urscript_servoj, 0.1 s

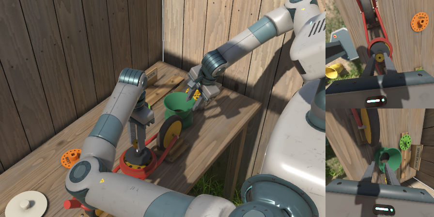R joints 99 69 -125 124 -128 63 1, 541 -432 154, 35 -14 -93, 84 -38 38, 37. L joints 69 0 -73 83 -113 103 155, 580 -110 188, 0 0 -100, 98 -21 0, 31. Torso joints 835. Base. Camera 44 583 1087, 40 -64 -65, -85 -53 0
servoj([1.7260, 1.2066, -2.1823, 2.1576, -2.2273, 1.1028, 0.0208]) # right
rq_move(181) # right
servoj([1.2097, 0.0018, -1.2827, 1.4506, -1.9763, 1.7934, 2.7094]) # left
rq_move(193) # left
set_torso([0.835])
set_base([0.000, 0.000, 0.0000])

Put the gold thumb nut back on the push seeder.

servoj([1.7122, 1.2024, -2.1895, 2.1495, -2.2461, 1.0974, 0.0065]) # right
servoj([1.2097, 0.0023, -1.2827, 1.4525, -1.9761, 1.7942, 2.7105]) # left
rq_move(255) # left
set_base([0.000, 0.000, 0.0004])
